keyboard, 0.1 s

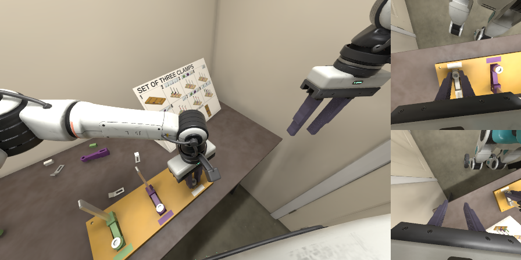R 301 270 264, 0 100 0, -100 0 -8, 50. L -7 457 198, 0 100 0, -77 0 -63, 24. Base. Camera 1338, 0 72 70, 100 0 0

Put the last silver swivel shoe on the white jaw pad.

L> z13
